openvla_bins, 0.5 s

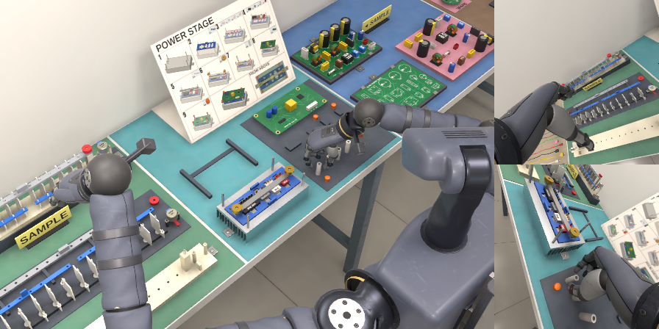R 193 1 1725, -1 66 75, -99 -10 8, 13, tips 15 28 124, 15 67 125, 6 44 75, -10 40 66, -22 39 60. L -295 87 1223, -1 66 75, 77 48 -41, 96, tips 15 12 123, 21 -106 124, 4 -106 125, -13 -107 122, -28 -104 102. Base. Camera 1333, 1 -66 -75

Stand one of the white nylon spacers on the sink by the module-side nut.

128 128 128 128 128 128 2 128 133 128 128 123 128 128 128 128 128 128 128 128 128 128 128 128 128 128 128 128 255 128 128 128 128 128 128 128 128 128 128 128 128 128 128 128 128 128 128
